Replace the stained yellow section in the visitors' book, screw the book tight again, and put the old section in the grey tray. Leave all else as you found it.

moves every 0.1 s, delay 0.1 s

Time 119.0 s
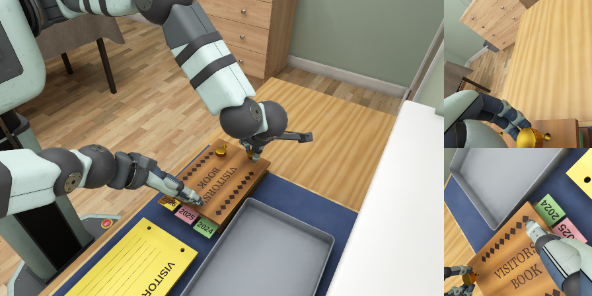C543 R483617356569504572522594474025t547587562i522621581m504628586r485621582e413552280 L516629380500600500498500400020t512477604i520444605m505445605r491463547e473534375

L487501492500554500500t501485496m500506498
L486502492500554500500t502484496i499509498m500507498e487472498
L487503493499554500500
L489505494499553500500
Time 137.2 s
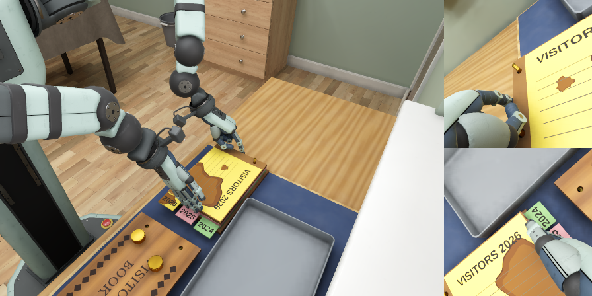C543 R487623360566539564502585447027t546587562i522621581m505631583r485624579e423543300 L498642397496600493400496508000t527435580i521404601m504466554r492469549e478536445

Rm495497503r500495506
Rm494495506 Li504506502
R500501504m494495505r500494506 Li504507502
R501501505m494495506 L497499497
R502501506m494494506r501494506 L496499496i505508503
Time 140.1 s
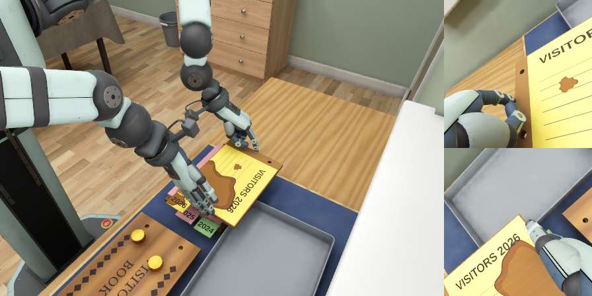C543 R497614347569540560499584445025t546587562i522621581m504629585r486622581e421537296 L510631384495600494401496510000t527434579i524407602m504466554r492469549e480527430

R531496475505502496500r502488512 L527498456498507500500e508507469
R530497477504502496500m497488511 L526499457498508500500i510512502
R529500479504502496500 L523502460499508500500
R523506487 L516508467
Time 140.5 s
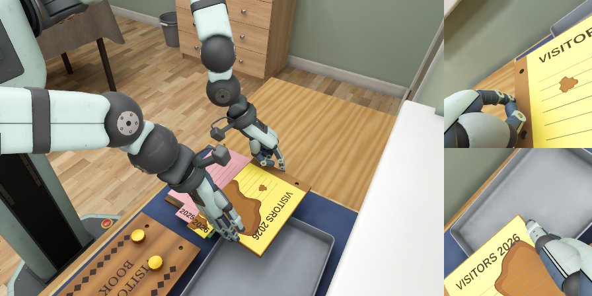C543 R509614333572540557497583445025t546587562i522621581m504629585r486622581e421540295 L524632370495600494401496514000t527434579i524407602m504466554r492469549e483531417

R516512494505500496500r502488511 L508514475
R509513503 L501514483498505500500i510512503
R505510508r501488511 L497511489
R504505510r501487512 L495506491
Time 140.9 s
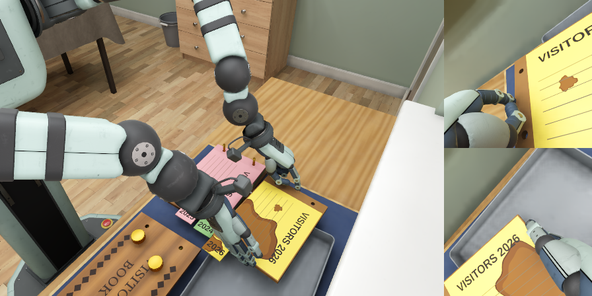C543 R513621327573540556496584445025t546587562i522621581m504629586r486622581e422546296 L529638364495600494401496516000t527434579i524407602m504466554r492469549e485536411

L494502491
R503499511 Li509513503
hold
R504498510
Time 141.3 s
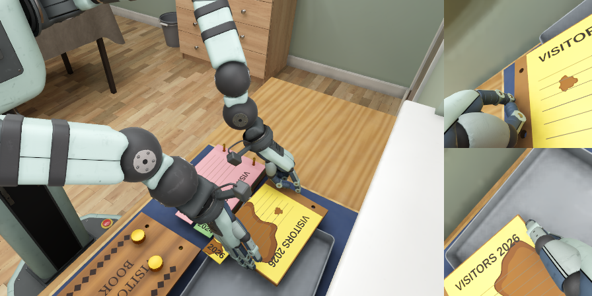C543 R513622327573540555496583445025t546587562i522621581m504629586r485622582e422547297 L529639364496600494401497516000t527434579i525407602m504466554r492469549e485537411

R504498510505499497500
hold
Rm496489511 Li509514502
hold
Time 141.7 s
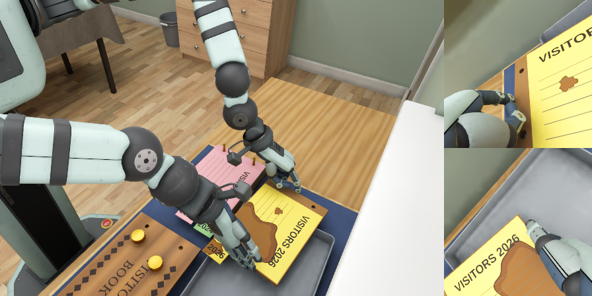C543 R513622327573541555495583445025t546587562i522621581m504628586r485622582e423547297 L529639364496600493401498516000t527434579i525407602m504466554r492469549e485537411

R502497509r501488511 L495500494i508514502
R500497507m496490510 L496500496
R498497504 L498500498i508513503
R496497502m496489510 L500499501
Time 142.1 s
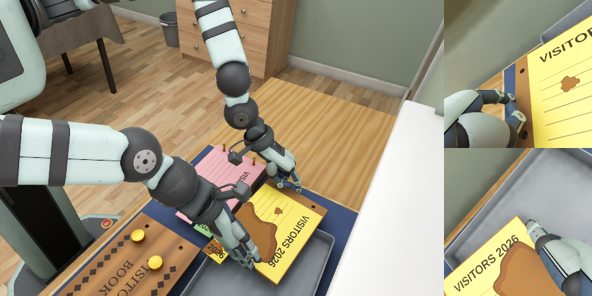C543 R513622326573540555496584445025t546587562i522621581m504627588r485620584e422546295 L530639364496600493401497516000t527434579i526410602m504466554r492469549e485537412

R496497501r501491508 L501499502
R496496500r501492507 L501499503i504510502
R496496501m497494505r501495504 L501498502i502507501
R497495501m498496503 L500496501i500506501
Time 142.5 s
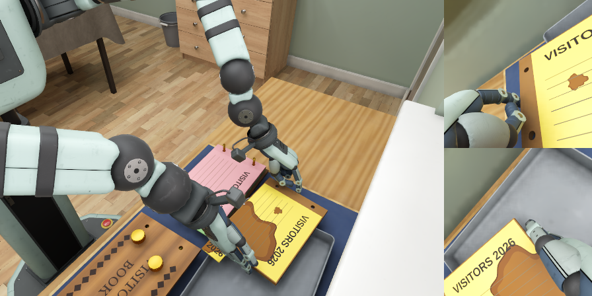C543 R511621325573538557497585447022t546587562i522621581m503621594r485614589e420545292 L531639366495600493402496518000t527434579i531416604m504466554r492469549e485537413

R498491500m498498501r502498501 L499491501i500503501
R496487500m499499500r502499500 L498486500i499503501
R488482497501499499500m500501499r501503498 L489481497i500496500
R479480492m501505495r499507494 L478479494500499500500i498493499
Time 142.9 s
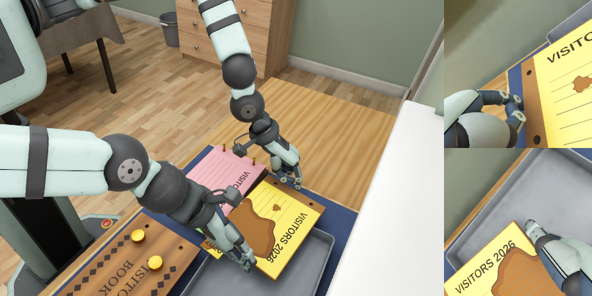C543 R510618325573536558498586448021t547587562i522621581m501620594r487612590e418542289 L531635366494600493402496519000t527434579i529420605m504466554r492469549e484533415

R467484486500498500500m502508493r499508493 L465483490i496491498
R458491483500497500500m502507493r499505494 L456489486500498500500i496493498
R452496481501497500500r499503497 L449495484500497500500i497495498e498494483
R451499480501497500500 L447498484e498498475
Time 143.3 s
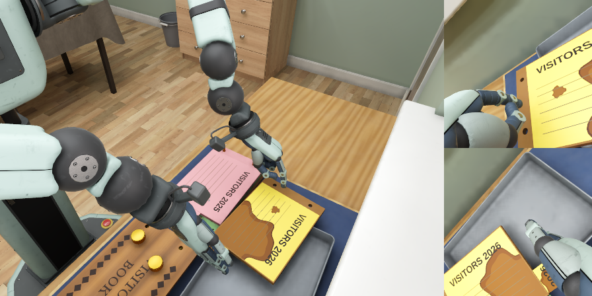C543 R495612319572536560500585448025t547587562i522621581m503628587r486621583e407535276 L516629361495600492401496517000t527434579i526410603m504466554r492469549e482527412

R450500480500497500500 L446500485501498500500e496498467
R450500481500497500500 L447500484501497500500
R450500480500497500500 L446500484500497500500
R450500480500496500500 L446500484500497500500
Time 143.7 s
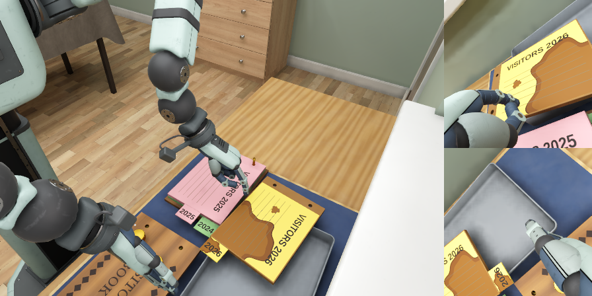C543 R474612310569536563502586449025t546587562i522621581m503629586r485622582e390532263 L493630354495600493401496513000t527434579i525408602m504466554r492469549e479526395

R451500481 L447500485500497500500
R453501482500497500500e452506480 L449500486500497501500
R458503484500497500500 L455503488500497501500
R465506486 L462506490e470503457
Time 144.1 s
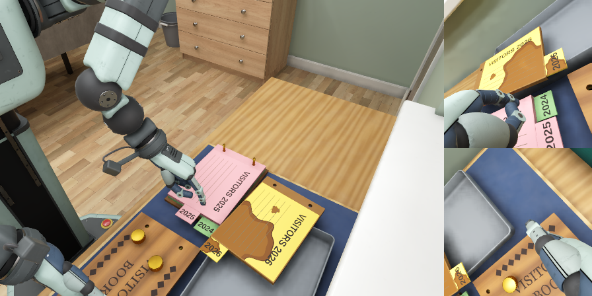C543 R454612302566536566505586449025t546587562i522621581m503629586r485622582e370534254 L471630347495600493401496510000t527434579i525408602m504466554r492469549e469528373

R475505491500498501500 L472506493500498500500e474502467
R483504494 L481505495e484504480
R491503498 L490503498e493504491
hold
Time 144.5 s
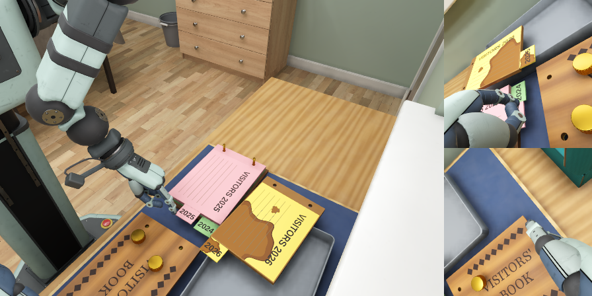C543 R443615298565536567505586449025t546587562i522621581m503629586r485622582e361536252 L460632343496600493400496508000t527434579i525408602m504466554r492469549e461529363

hold
hold
hold
hold
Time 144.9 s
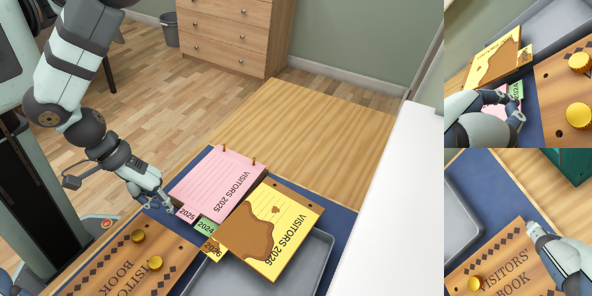C543 R443615298565536567505586449025t546587562i522621581m503629586r485622582e361536252 L460632343496600493400496507000t527434579i525408602m504466554r492469549e461529363

hold
R500498502
hold
R500499502
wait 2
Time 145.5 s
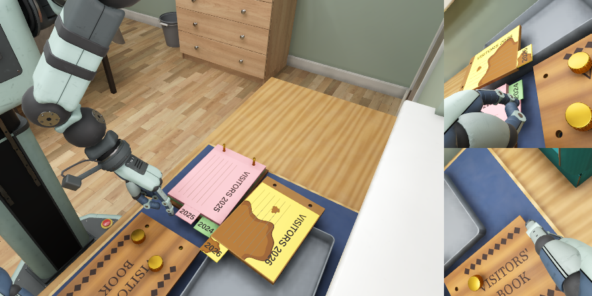C543 R443615298565536567505586449025t546587562i522621581m503629586r485622582e361536252 L460632343496600493400496507000t527434579i525408602m504466554r492469549e461529363

R500506501 L500506500
R499512501 L500512499500499500500
R499518501 L500517499
R499520501 L500520499
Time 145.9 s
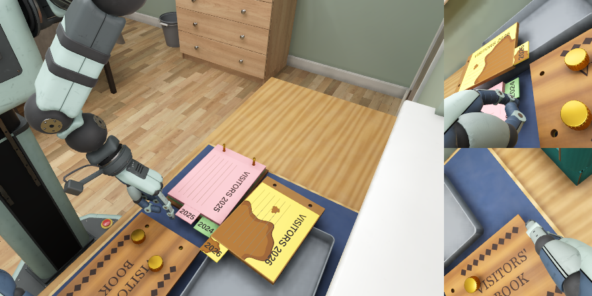C543 R443619298565536567505586449025t546587562i522621581m503629586r485622582e363538252 L460637343496600493400496507000t527434579i525408602m504466554r492469549e461533361

R499518501 L500517500
R500512501 L499511500
R500506503 L498506500
R501501504 L498502499
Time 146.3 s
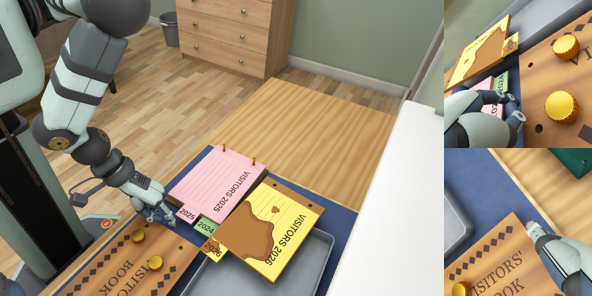C543 R443625298564536567505586449025t546587562i522621581m503629586r485622582e365542252 L460642342496600493400496507000t527434579i525408602m504466554r492469549e460538359

R503499506 L497500497
R504499508 L496499496
R504500508r500499501 L496499496
R504499508r500499501 L496500495
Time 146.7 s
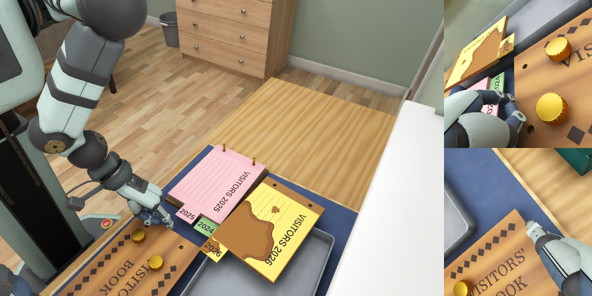C543 R445625300565537567505586449026t546587562i522621581m503630584r485623580e368542252 L459642340496600493400496506000t527434579i523407601m504466554r492469549e459538358

R503499507501500499500m500498502r500498502 L496500496
Rm500497504 Li502502501
Rm500497504r500496504
Rm500496505 Li503504502
Rm500495506 Li505505502
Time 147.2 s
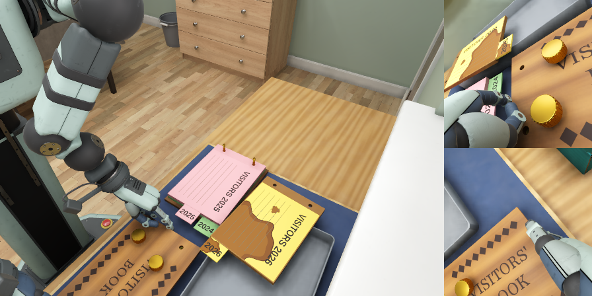C543 R445625301565537566504585448027t546587562i522621581m504632582r485624578e369541253 L459643339496600493400496506000t527434579i521405601m504466554r492469549e459539357

Li506505502
Rm500494507r499496505 Li506505502
R502499505 Li505505502
R503499506m500493508r499495506 L497499498i505507502
Rm500492509 L497499497
R503498507 L496500496i506507502
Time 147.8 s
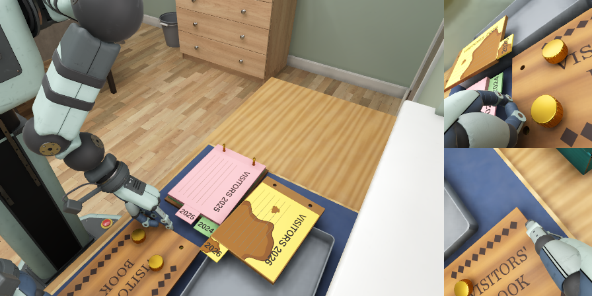C543 R445626301565538566504585447027t546587562i522621581m504632582r485624578e370541253 L459642339496600493400496505000t527434579i521406601m504466554r492469549e458539357

R503498508m500491510r500495507 L496499496i506507502
R503497508r500494507 L496498496i506508502
R503494507m500490511r500492509 L496495497i508509503
R502490507m500489511r500490511 L495492497i509509503
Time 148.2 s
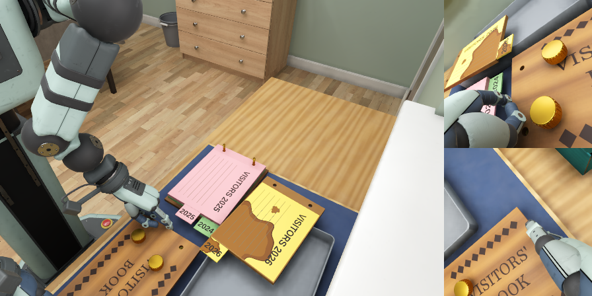C543 R445625301565539566503585447027t546587562i522621581m504632582r485625578e370541253 L459642339496600493400496504000t527434579i521406601m504466554r492469549e458538357

R501487508m500489512 L495489498
R501486509m500488512 L495488498i508510503
R502483509r500490511 L495485498
R502480509m500488512r500489511 L495482498i508511503
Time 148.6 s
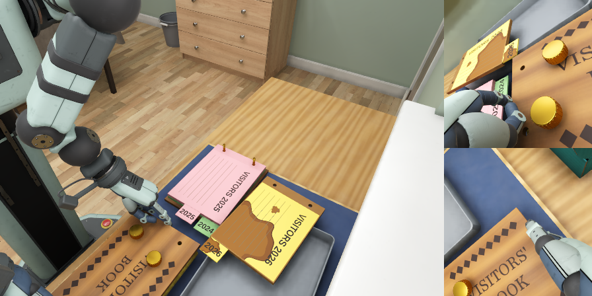C543 R445621301565539566503585447026t546587562i522621581m504630584r485624580e368538253 L458637340496600493400496504000t527434579i521406601m504466554r492469549e458534358

R502480509m500488512 L495482497i509511503
R502482509m500488512 L495485497i509511503
R503488509m500488512r500489511 L495490497i509512503
hold
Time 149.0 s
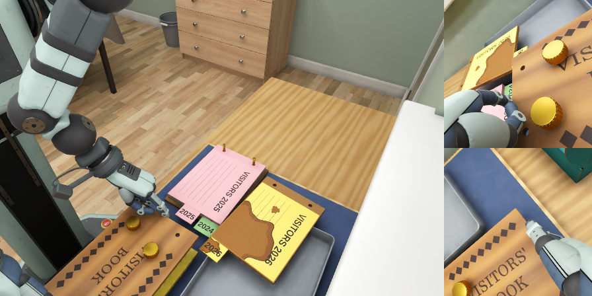C543 R444615302565539565503584446026t546587562i522621581m504630584r485623581e366534254 L458631340496600493400496504000t527434579i521406601m504466554r492469549e458529360

Rm500487512 Li510512503
Rm500487513 Li510512503
Rr500488512 Li510512503
R503496509 L495499496i511513503
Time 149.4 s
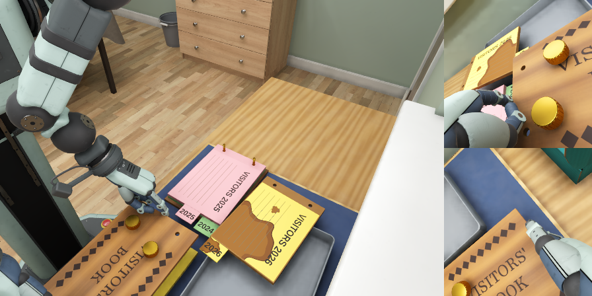C543 R444615301565540565503584446026t546587562i522621581m504630585r485623581e366534254 L458631340496600494400496503000t527434579i522407601m504466554r492469549e458529360

hold
Li511513503
Rm500487512
R508496510504499497500 L499499497
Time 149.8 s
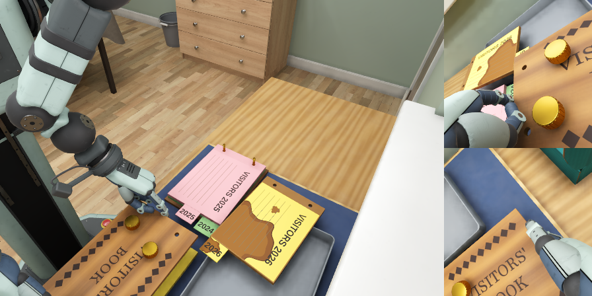C543 R444615301564540565502584446026t546587562i522621581m504630585r485623581e366533254 L458631340496600494400496503000t527434579i523407602m504466554r492469549e458529360

R513496513 L505499498i510513503
R524496517504500497500m500486513e521506503 L516499502
R536496521e534505508 L529499506498505501500
R545496525505501497500 L539499508498506500500i510513502
